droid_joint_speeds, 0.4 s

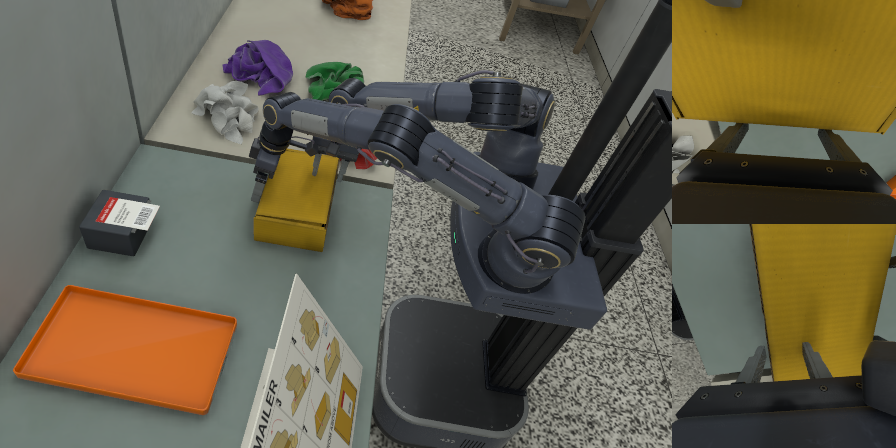R joints -64 80 -78 94 -116 -63 66, 502 -51 96, 10 0 -99, 99 1 10, 52. L joints -14 71 14 52 137 -60 39, 657 -4 74, 21 0 -98, 0 100 0, 100. Torso joints 542. Base. Camera 451 915 958, 1 -68 -73, -98 -13 11

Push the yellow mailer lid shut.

[0.04, 0.02, 0.03, -0.03, -0.01, -0.02, 0.01, 0.53, 0.00, 0.00, 0.00, 0.00, 0.00, 0.00, 0.00, 0.09, 0.000, 0.000, 0.000, 0.000]
